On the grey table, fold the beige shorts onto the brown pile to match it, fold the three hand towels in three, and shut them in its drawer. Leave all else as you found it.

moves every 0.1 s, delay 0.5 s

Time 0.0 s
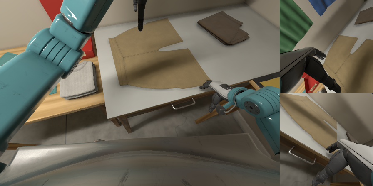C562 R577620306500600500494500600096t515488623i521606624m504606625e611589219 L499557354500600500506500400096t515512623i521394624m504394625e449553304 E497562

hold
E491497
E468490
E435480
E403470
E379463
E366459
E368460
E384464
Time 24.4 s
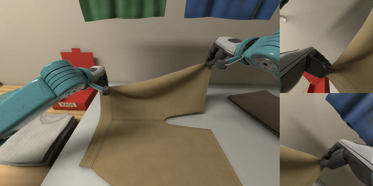C535 R568538357503579561503439579000t516538625i521552626m505551626e619556279 L462564353502589545497545411002t515464624i522447626m506447625e402564278 E492535

R500500500501500500500
hold
hold
hold
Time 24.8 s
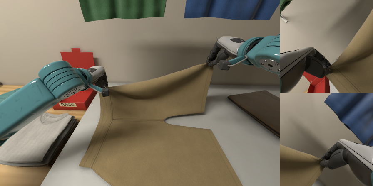C535 R568538357503579561503439579000t516538625i521552626m505551626e620555279 L462564353502589545497545411002t515464624i522447626m506447625e402564277 E492535

hold
hold
hold
hold
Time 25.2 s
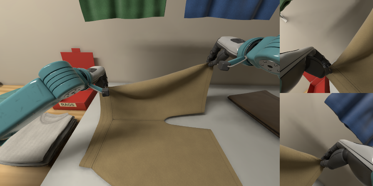C535 R568538357503579562503438579000t516538625i521552626m505551626e620555279 L462564353502589545496545411002t515464624i522447626m506447625e402564278 E492535

hold
B496501500
B485503500
B470505500
L500497497 B457507500
B450509500
B449510501
B454509501
B464507500
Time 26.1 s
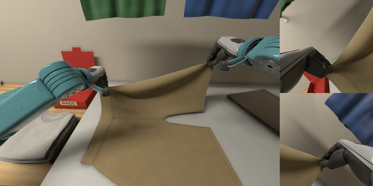C535 R568538357503579561503438579000t516538625i521552626m505551626e620555278 L462564353502589545496545411002t515464624i522447626m506447625e402564277 E492535

B478504500
R500501502
hold
hold
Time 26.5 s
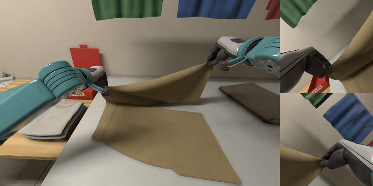C535 R568537357503579562503438578000t516538625i521552626m505551626e620555279 L462564353502589545496545411002t515464624i522447626m506447625e402564278 E492535

hold
hold
hold
hold
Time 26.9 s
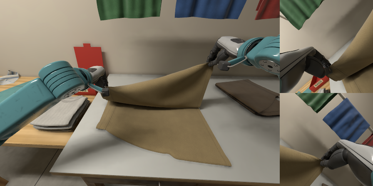C535 R568538357503579562503438579000t516538625i521552626m505551626e620555279 L462564353502589545497545411002t515464624i522447626m506447625e402564277 E492535

hold
hold
hold
R500501500e501498497 L500501500e500498498
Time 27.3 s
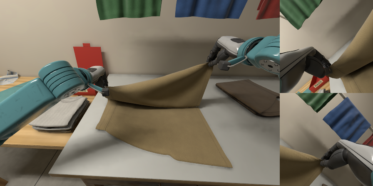C535 R568537357503579562503438579000t516538625i521552626m505551626e620555279 L462564353502589545496545411002t515464624i522447626m506447625e402564278 E492535

Re501495495 Le500496495
Re502493493 Le500495494
Re502492492 Le500494493
Re502491491 Le500492492
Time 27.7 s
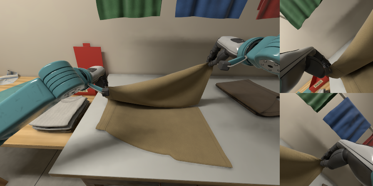C535 R568538357503579562503438579000t516538625i521552626m505551626e620555279 L462564353502589545496545411002t515464624i522447626m506447625e402564278 E492535

R500501500e502489490 L500501500e501491490
Re502488489 Le501490490
Re502487489 Le501489489
Re502486489 Le501488489
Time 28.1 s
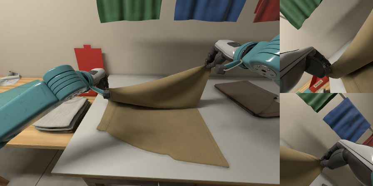C535 R567542359503579562503438579000t516538625i521552626m505551626e620557278 L461568355502589545497545411002t515464624i522447626m506447625e401566277 E492535

Re501486490 Le502487489
Re501486490 Le502487489
Re501486490 Le503487490
Re500486491 Le503487490
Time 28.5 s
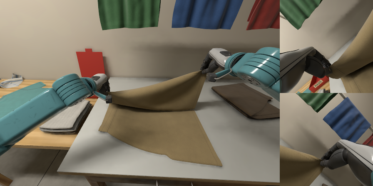C535 R567551363503579562503438579000t516538625i521552626m505551626e620561278 L461577360502589545496545411002t515464624i522447626m506447625e401570277 E492535

R500500500e500486491 Le503487490
Re500485492 Le503487490
Re500486492 Le503487491
R500500500e499488493 L499499500e503487492
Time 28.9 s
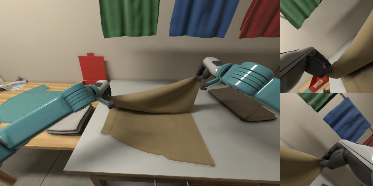C535 R566559367503579562503438579000t516538625i521552626m505551626e620563278 L460585363502589545496545411002t515464624i522447626m506447625e402573277 E492535

R500499500e499490494 Le503489493
Re499491495 Le503491495
Re500493496 Le502493496
R501499500
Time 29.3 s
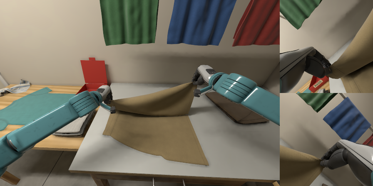C535 R565569370503579562503438579000t516538625i521552626m505551626e620566278 L460595367502589545496545411002t515464624i522447626m506447625e403576276 E492535

Re500496498 L500498500e501496498
R500498500
hold
L500501499
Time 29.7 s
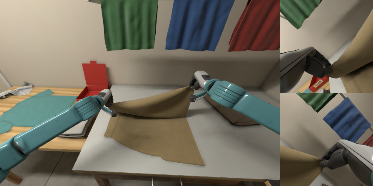C535 R565575373503579562503438579000t516538625i521552626m505551626e619569278 L459601369502589545496545411002t515464624i522447626m506447625e403579276 E492535

R500499500
L500499500
hold
hold
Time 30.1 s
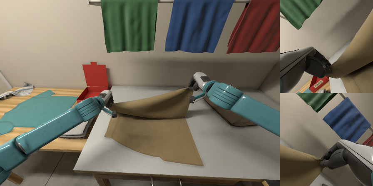C535 R565576373503579562503438579000t516538625i521552626m505551626e619569278 L459602370502589545496545411002t515464624i522447626m506447625e404579276 E492535

E499505
E494524
E488547
E484560
